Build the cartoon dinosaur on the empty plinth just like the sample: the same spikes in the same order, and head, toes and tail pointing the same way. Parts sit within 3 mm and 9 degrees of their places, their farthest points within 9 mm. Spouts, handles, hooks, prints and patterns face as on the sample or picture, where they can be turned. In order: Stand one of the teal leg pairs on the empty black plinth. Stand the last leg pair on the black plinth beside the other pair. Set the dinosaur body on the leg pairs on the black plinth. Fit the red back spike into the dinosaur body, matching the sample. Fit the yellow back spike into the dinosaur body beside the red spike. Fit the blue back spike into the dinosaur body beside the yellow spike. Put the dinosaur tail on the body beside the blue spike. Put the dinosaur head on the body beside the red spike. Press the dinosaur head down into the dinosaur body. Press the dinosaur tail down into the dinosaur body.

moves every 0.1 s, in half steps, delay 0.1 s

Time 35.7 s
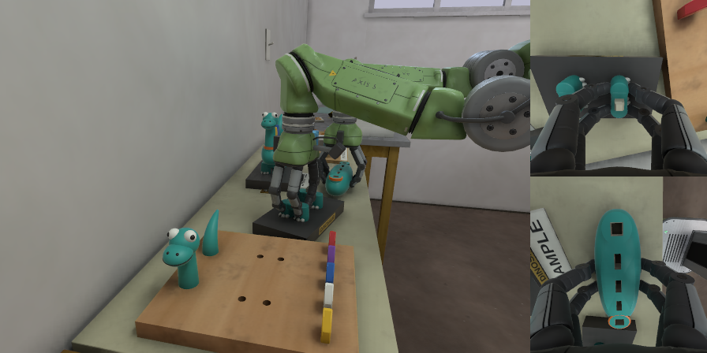C519 R551571460501600500593499462053t518465646i518534646m482534646r482465646e626504445 L516566404500600499445499416019t519518645i518483645m482483645r482519645e583515367

hold
L505510498500500500500t500491497i500513496m500513496r500487496
L503500499t500501500i500501500m500501500r500499500
L502500501i500499500m500499500r500501500
L502498501t500501500i500499500m500499500r500501500
L503484499t500502500i500499500m500499500r500501500
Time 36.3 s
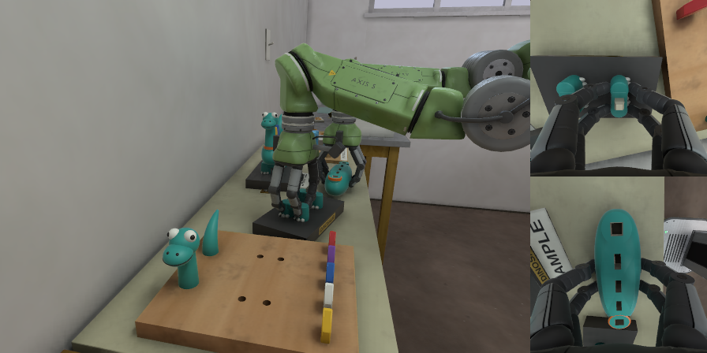C519 R550572460501600500593499462053t518465646i518534646m482534646r482465646e626504445 L516566404500600499445499416023t519520646i518481645m482482645r482520645e583514367

L503468499t500502500i500498500m500498500r500502500
L504454495500494500500t500506500i500493500m500492500r500507500
L505450491499486497500i500493501m500492501r500506501
Re497498501 L509456482494470492500t500505501i500494501e484480503
R502494501e497500501 L512468472493452485500m500497501r500502501e480468502
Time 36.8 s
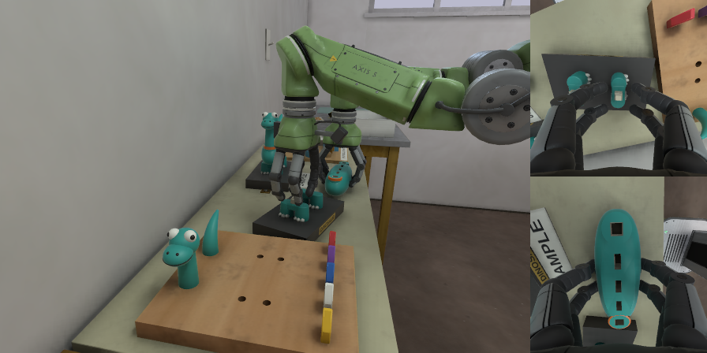C519 R550572460501600500593499462053t518465646i518534646m482534646r482465646e626504445 L517557403501600499451500413036t519526646i518475646m482474646r482527646e582510368

R500480500 L511478468494440481500i500498500m500498500
R499458497 L514484467497436480500
R496434488 L516492465498436480500i500499500m500499500r500501500
R489414477 L514492465498436480500
R477414458500504500500 L514496467503438480500
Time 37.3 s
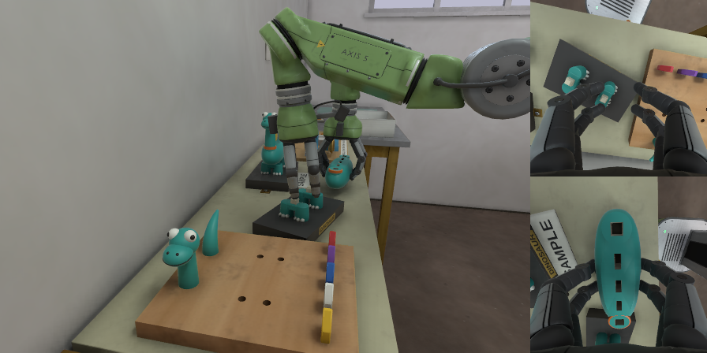C519 R550564459501600500593499462053t518465646i518534646m482534646r482465646e626502445 L520553395517599500498500400040t519528647i518472646m482472646r482528646e579502365

R464428439500506500500 L513498469505436479500
R452452424500508500500 L513500469507436481500
R449470416500510500500 L514500467509438482500
R448484412500510500500 L514502465512438483500
R449490410500510500500 L516502465514438486500
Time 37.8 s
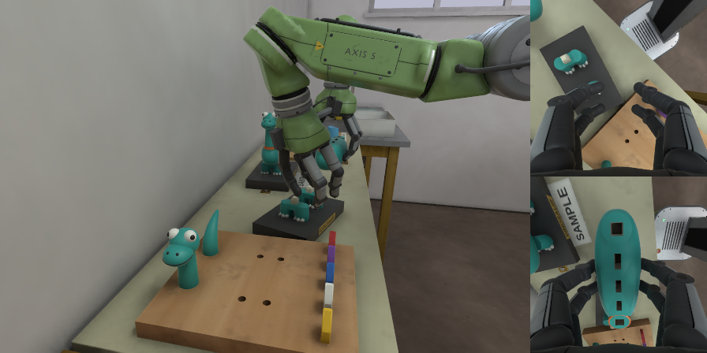C519 R539549441501600500590499456053t518465646i518534646m482534646r482465646e614494438 L524552387530593521558500419040t519528647i518472646m482472646r482529646e581496356

R449494410499510502500 L519502464515438486500
R448494412499510502500e443474463 L519504464515438488500
R451498417499510502500e445470464 L520508462516440491500
R454502425499508502500 L521510465515444493500
R467510444 L518514472513458494500
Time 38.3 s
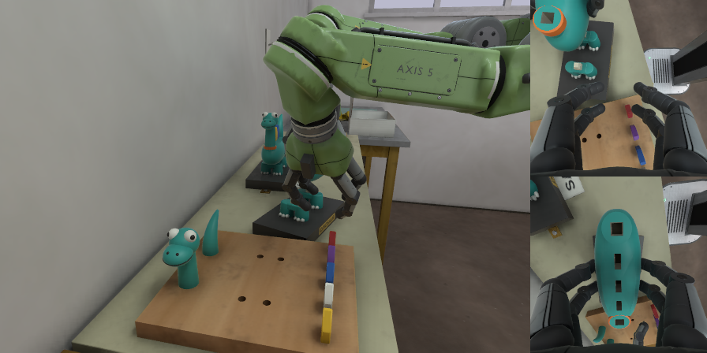C519 R526549420502600501586499449053t518465646i518534646m482534646r482465646e602489430 L527553379522586546591500457040t519528647i518472646m482472646r482529646e591498350

R478512465499502504500 L513516481508474496500
R492510487 L507510492504488499500
hold
L504498501
R504496501
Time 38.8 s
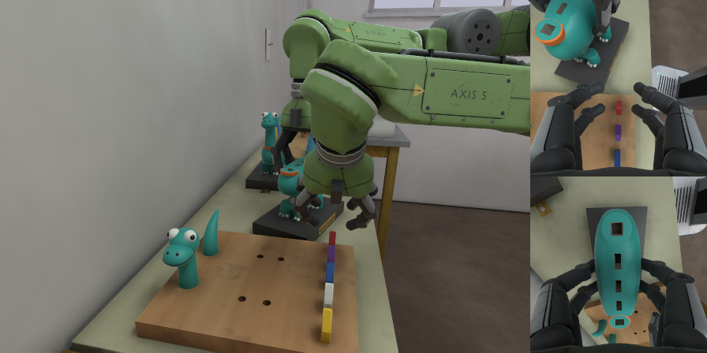C519 R520552411501600501585500447053t518465646i518534646m482534646r482465646e596488426 L529556375512582556598500479040t519528647i518472646m482472646r482529646e598501348

hold
hold
hold
hold
L504498499
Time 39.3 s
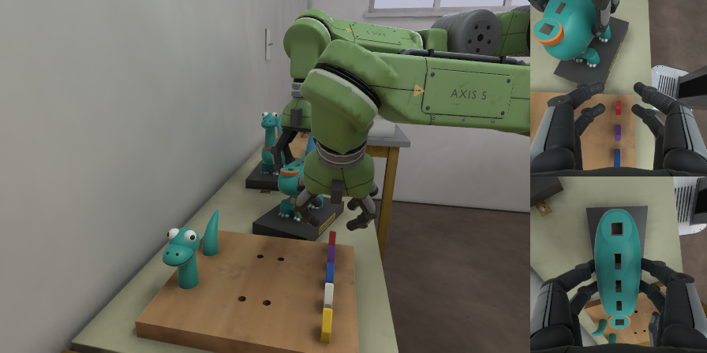C519 R521552411500600501585500447053t518465646i518534646m482534646r482465646e596488426 L529556374512582556598500479040t519528647i518472646m482472646r482529646e598501348

hold
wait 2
R502500501498500499500t500520496
R502506501499500497500
R504508501
R502506501
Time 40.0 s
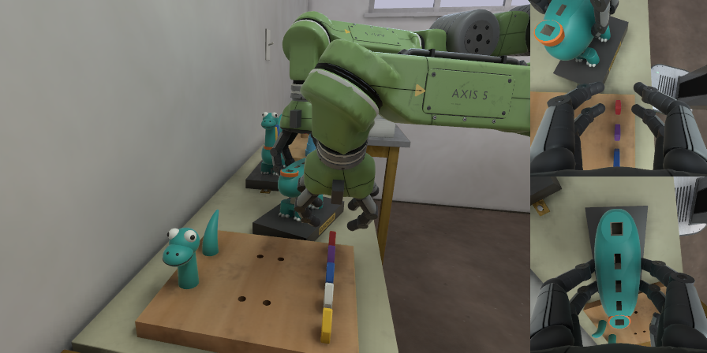C519 R521553411502600500585499447053t518465647i518534646m482534646r482465646e596488426 L529556374512582556598500479040t519528647i518472646m482472646r482529646e598501348

R504506501
R504504501 L504498501
R504502501
hold
hold
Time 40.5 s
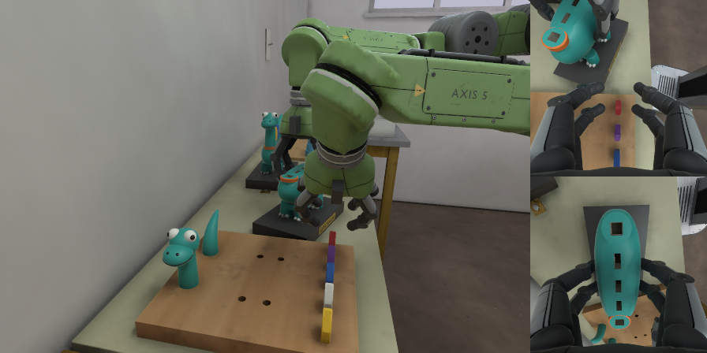C519 R520555411502600500585499447053t518465647i518534646m482534646r482465646e596488426 L529556374512582556598500479040t519528647i518472646m482472646r482529646e598501348

R506504500
R508510501
R508514501499500497500
R508518503
R508518503
R509518503501500498500
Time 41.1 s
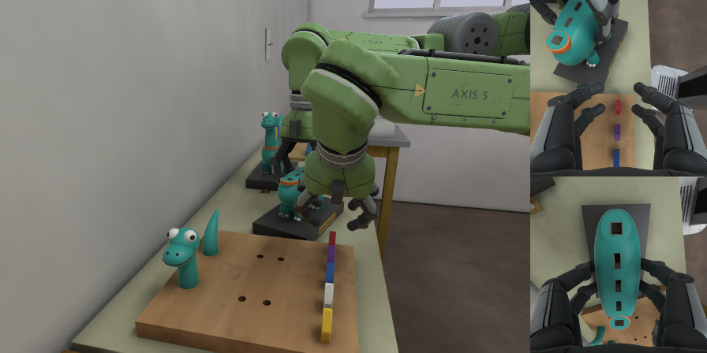C519 R520557411502600499585498447053t518465647i518534646m482534646r482465646e595489426 L529556374512582556598500479040t519528647i518472646m482472646r482529646e598501348

R512524502
R514528503
R513528505t500521494
R513528505
hold
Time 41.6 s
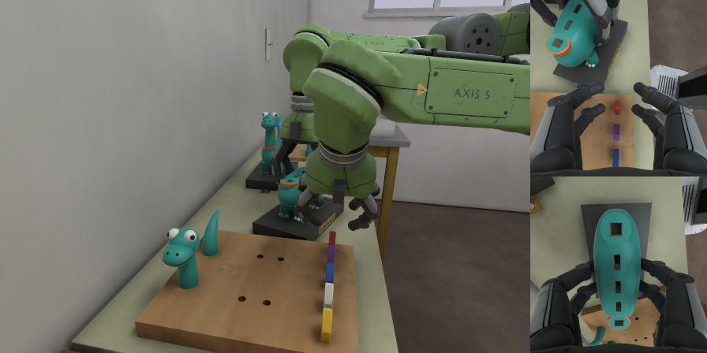C519 R521558411501600500585499447053t518465646i518534646m482534646r482465646e595489426 L529556374512582556598500479040t519528647i518472646m482472646r482529646e598501348

hold
R508514503t500511498i500485497m500485497r500516497 L501512503t499495500i500505500m500505500r500495500
R504500501500500500500t500500501i500499500m500499500r500500501 L501524503i500510500m500510500r500490500
R504498501t500499500i500501500m500501500r500499500 L501528503498502499500t500495500i500504500m500505500r500494500
R504496499t500499500i500501500m500501500r500499500 L502524501t500495500i500504500m500505500r500495500
R504484499t500498500i500501500m500501500r500499500 L504518501t500495500i500504500m500505500r500495500
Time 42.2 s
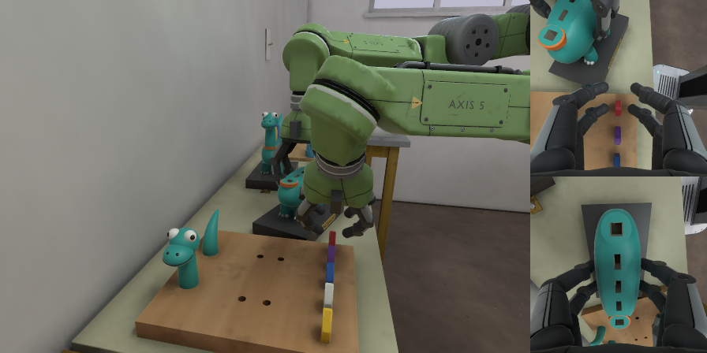C519 R520557411501600500585499447056t518463647i518536646m482536646r482463647e596490426 L529561375513582556598500478029t518523647i518479646m482479646r482522646e598503348

R504468501t500500499i500499500m500499500 L504512499t500493500i500507500m500507500r500493500
R507452511t500498500i500502500m500502500r500498500 L502506501i500509500m500505500r500495500
R513448524501500498500i500503500m500503500 Lt500495500i500504500m500505500r500495500
R523450550503500497500 L504502501t500495500i500505500m500505500r500495500
R529454574505500498500 Lt500497499i500504499m500505499r500495499
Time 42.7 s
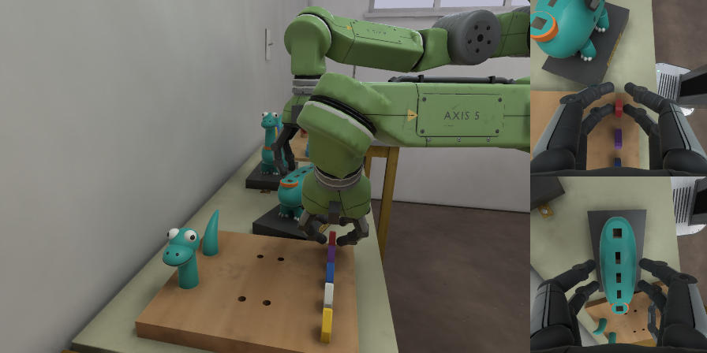C519 R522549413501600500585499447061t518461646i518537646m482537646r482461647e597487427 L529564375513582556597500478012t518515647i518486646m482485646r482515647e597504348

R537460587505500498500 Lt500498500i500502500m500502500r500498500
R539464594506500496500i500501501m500501501e528484535 L504494501t500498499i500502499m500503499r500497499e498502499
R541468595506500494500 L504480501t500495498i500506497m500508497r500492497
R538470596508500494500 L501464503t500493497i500510496m500512495r500488495
R538472596508500494500 L497446516500504500500
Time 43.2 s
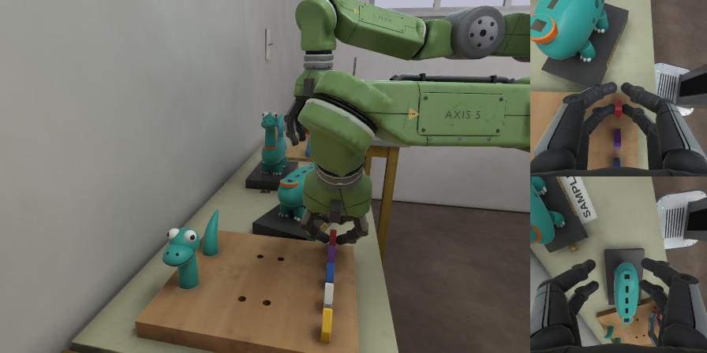C519 R531538437504600505585499447064t518460646i518540647m482540647r482460646e606484438 L529562375513582555597500478000t518508645i518492644m482489646r482511646e598503348

R540470597508500494500 L491430531500510500500
R540470597508500494500 L483422554500518500500t500504502i500495503m500500501r500500501
R538470596 L477424572500524500500
R538472592506500496500e510492520 L472428586500528500500e434466526
R536474585506500496500e513486528 L471434589500530500500e458486517
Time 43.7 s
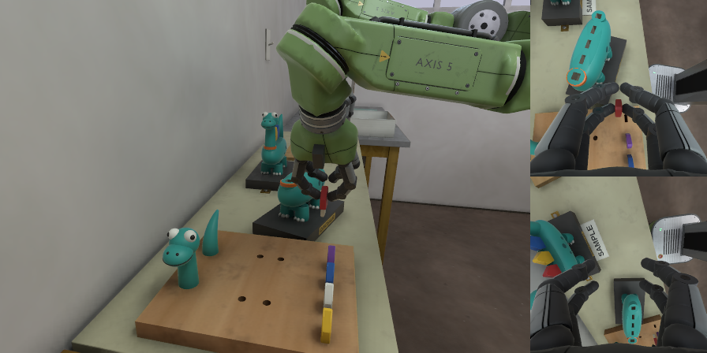C519 R540530462507599510585500447064t518460646i518540647m482540647r482460646e612481446 L525544387521582553593500464004t518510646i518491646m482488647r482512647e587494352

R527478567e509486522 L473446588500526500500i500499500m500502499r500498499
R520484545503500499500 L473460582500522500500
R511492523e500500506 L481488559500514500500r500497499e456474529
Re497498503 L493512533m500503499r500497499
L500516513
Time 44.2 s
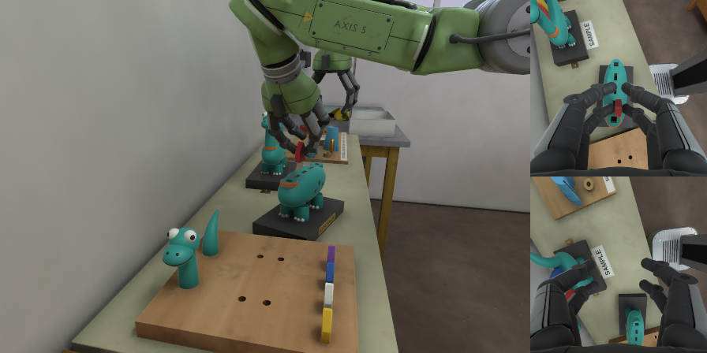C519 R545526475508599513585500447064t518460646i518540647m482540647r482460646e614479449 L519534406530583547585499447005t518511647i518489647m482488647r482512647e575489359

L502506501502500501500
Lr500497498
hold
Lm500504498r500497498
Lr500496499
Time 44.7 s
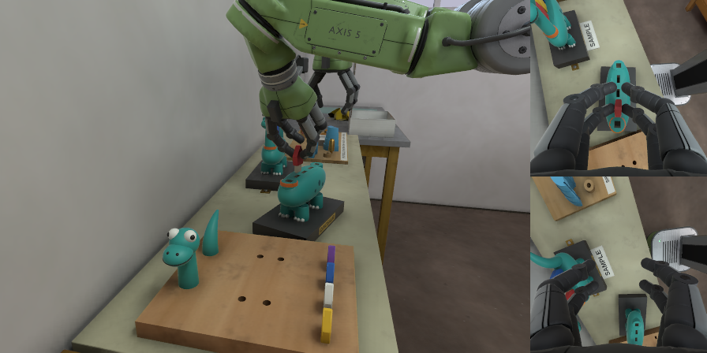C519 R545526475508599513585500447064t518460646i518540647m482540647r482460646e614479449 L518537407531582548585499447006t518511647i518489647m482488647r482512647e574490359

L502500501
L503506499506496502500
R504498499 L501510496511494504500
L502512494
L503512497504498501500m500504499
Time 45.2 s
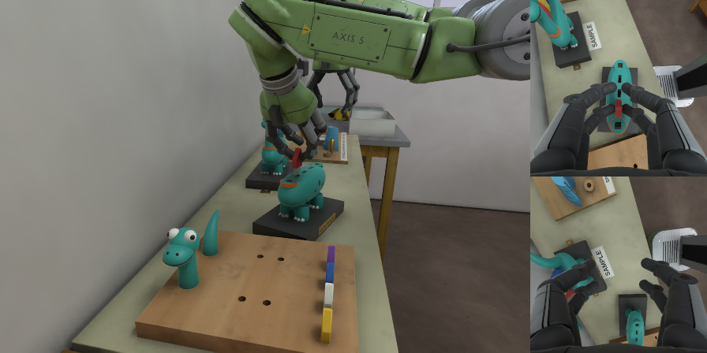C519 R545526475508599513585500447064t518460646i518540647m482540647r482460646e614479449 L518538407529581551586502449006t518511647i518489647m482488647r482512647e576492358

L502514501r500495499
L503518503
L503512503
Lr500495498
Lm500505498
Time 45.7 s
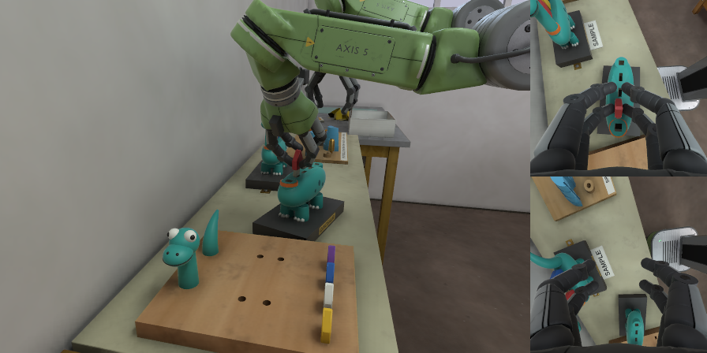C519 R545526475508599513585500447064t518460646i518540647m482540647r482460646e614479449 L518541407528580553586504450006t518511647i518489647m482488647r482511647e576494358

hold
L503502499
hold
Lt500503500i500497500m500502499r500498498
L502500501t500504500i500495500m500500499r500500498
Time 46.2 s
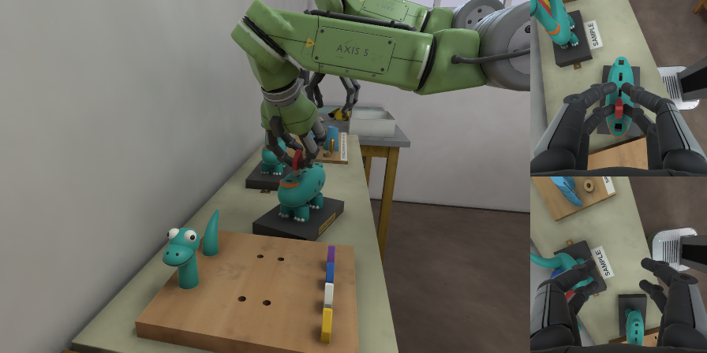C519 R545526475508599513585500447064t518460646i518540647m482540647r482460646e614479449 L518541407528580553586504450006t518511647i518489647m482489646r482511647e576494358

L502498501497500501500i500496500m500499499r500501498
L503490503489500507500r500501499
L505482504479500512500m500499500r500501500
L506478506472502513500m500498500r500501501
L508478507471502515500m500498501r500502501
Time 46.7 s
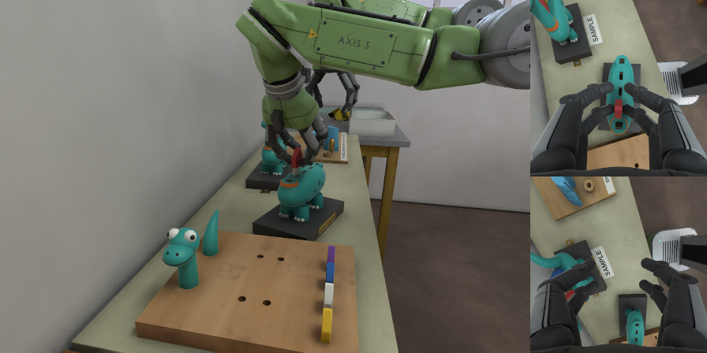C519 R545526475508599513585500447064t518460646i518540647m482540647r482460646e614479449 L518540407523587544586503449014t518515647i518485647m482487646r482513645e578492360

L507478509471502515500
L506480506471502515500t500497500i500503500m500501501r500499501
L504482508471500515500t500495500i500505500m500504500r500497501
L504484506474500514500t500495500i500505500m500505500r500496500
L505488504482500509500t500495500i500505500m500505500r500495500
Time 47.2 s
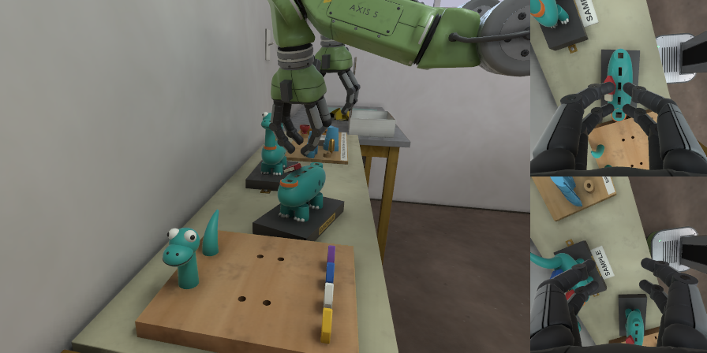C519 R545526475508599513585500447064t518460646i518540647m482540647r482460646e614479449 L519536409512597522585501448009t518512647i518487647m482487647r482514647e581490365

Lt500495500i500505500m500505500r500495500
L503504499t500495500i500505500m500505500r500495500
L503512497i500504500m500505500r500495500
L503518497t500496499i500506498m500505498r500495498
L503520497501502498500t500495498i500508497m500506497r500493497
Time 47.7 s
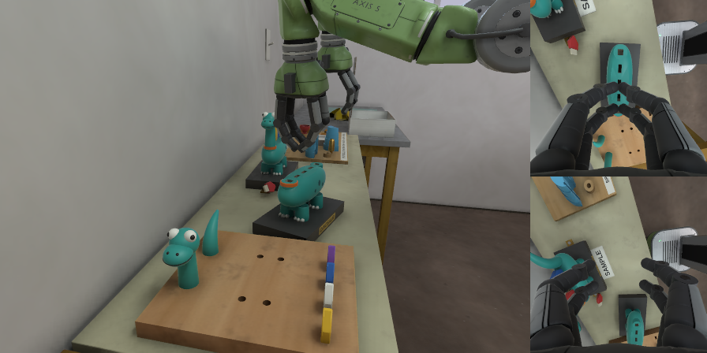C519 R545526475508599513585500447064t518460646i518540647m482540647r482460646e614479449 L519536409509599514585500448000t518506647i518492647m482493647r482507647e581490366

L503520497m500506497
L503520497500500500500
L503520497
L505518498500500500500
L505512498t500496498i500506497m500505498r500495498
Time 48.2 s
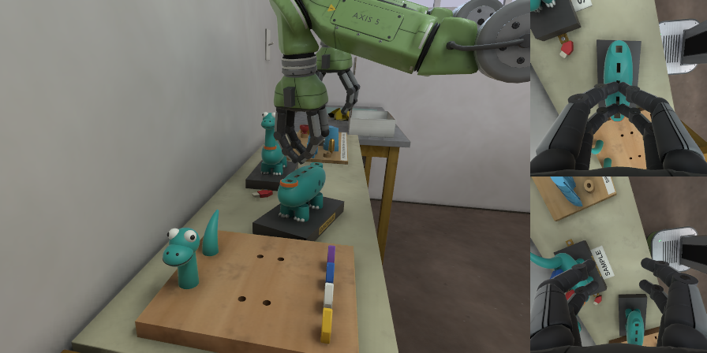C519 R545526475508599513585500447064t518460646i518540647m482540647r482460646e614479449 L519541408510598514585500447000t518506647i518493647m482494646r482506647e582493366

hold
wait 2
Lt500498498i500504498m500503498r500497498
L502494501t500505499i500497499m500497499r500503499
L502484501t500511500i500490500m500490500r500510500
L500472500t500500501i500502500m500502500r500498500
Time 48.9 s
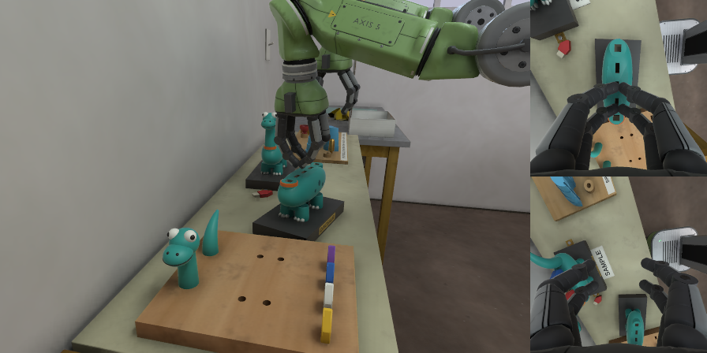C519 R545526475508599513585500447064t518460646i518540647m482540647r482460646e614479449 L520543408510598514585499447000t518507646i518493646m482493646r482507646e582493366

L500466500t500496499i500505499m500504499r500496499
L499468502t500488495i500516493m500515494r500485494
L500480500499500502500t500498500i500502500m500501501r500499501
Lt500499501i500501501m500501501r500499501
Lr500498501
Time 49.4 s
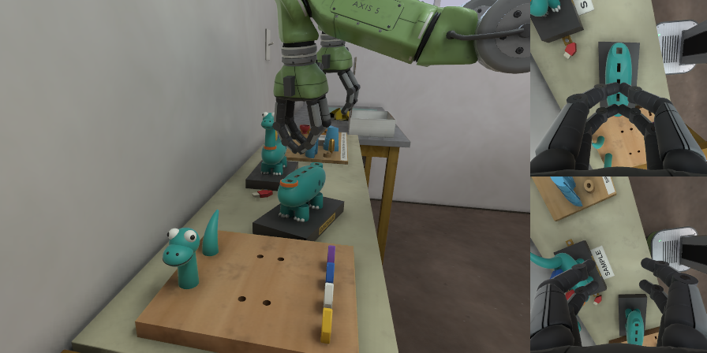C519 R545526475508599513585500447064t518460646i518540647m482540647r482460646e614479449 L519536408509599514585500447000t518507646i518494646m482493646r482507646e582489366

L502500501t500497498i500506497m500506497r500494497
L502508501t500488494i500518491m500518491r500482491
L503516499t500486494i500519490m500520490r500480490
L503518497t500495497i500508496m500509496r500492496
L503514497t500499499i500503499m500503499r500497499e497514501
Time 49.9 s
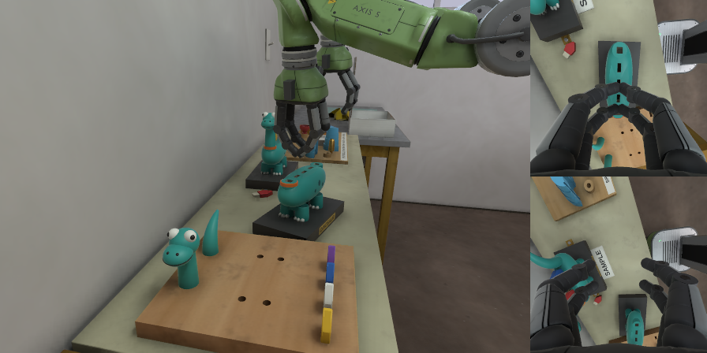C519 R545526475508599513585500447064t518460646i518540647m482540647r482460646e614479449 L519538408509599514585500447000t518506646i518495646m482495646r482505646e582490366

L504514499501500498500i500503499e497512501
L504514499i500502499e497510501
L503512499r500496498e497506501
L505512498e499506502
Re497498501 Le499506502
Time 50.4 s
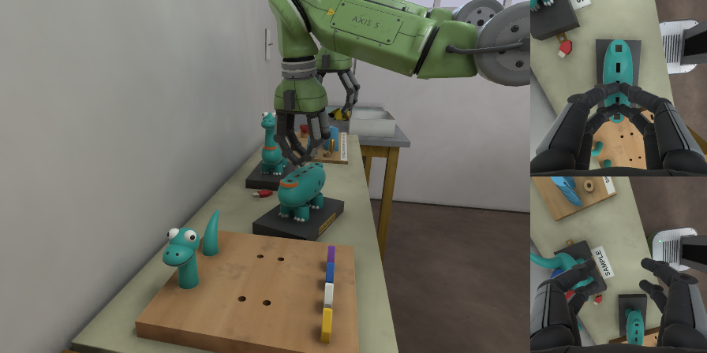C519 R545526475508599513585500447064t518460646i518540647m482540647r482460646e614479449 L519542408510598514585499447000t518507646i518494646m482494646r482507646e582493366

L503502499
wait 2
Lt500498499m500503498r500497498
L502496501t500501500i500499500m500499499r500501499
L497492509499502502500t500508500i500492500m500492500r500508500
L489488519497506501500t500511501i500487501m500487501r500512501
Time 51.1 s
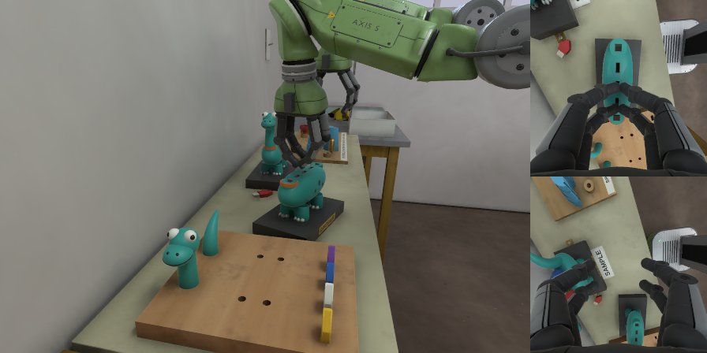C519 R545526475508599513585500447064t518460646i518540647m482540647r482460646e614479449 L519543408510598514585499447000t518508646i518494646m482494646r482507646e582494366

L474492538495514502500r500511501
L462498554494524504500
L457502563493530508500t500501500r500502500
L457504563492532510500t500502500i500497500m500498500r500502500
L459504562492532510500t500507500i500493500m500493500r500507500
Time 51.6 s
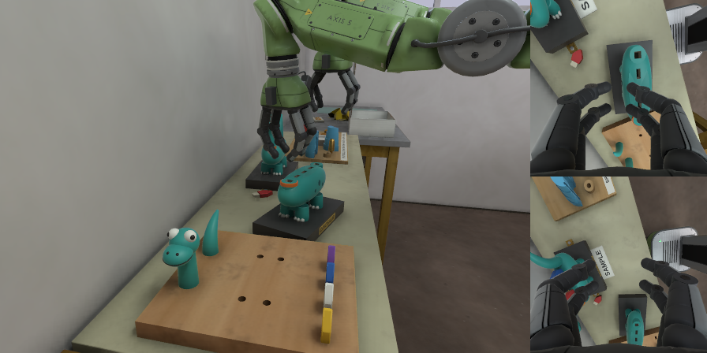C519 R545526475508599513585500447064t518460646i518540647m482540647r482460646e614479449 L512542419509599508575499434021t518519647i518481647m482481647r482519647e572490375

L460502560494532511500
L460502560496532511500m500496500r500504500
L461504558496530511500
L466504549497524509500
L474502538500516506500
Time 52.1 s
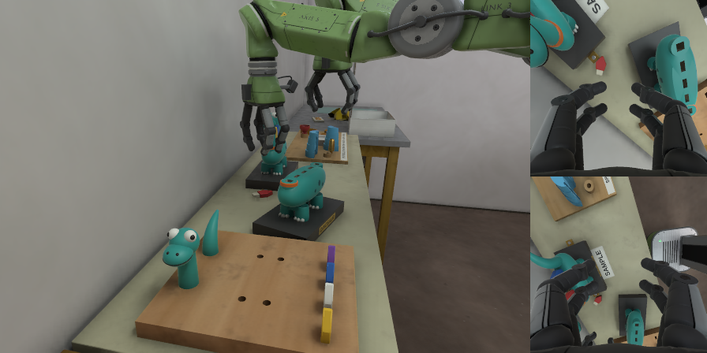C519 R545526475508599513585500447064t518460646i518540647m482540647r482460646e614479449 L500544434503600500554499416035t518525647i518475647m482475647r482525647e561484389

L486500521501508504500
hold
hold
hold
hold
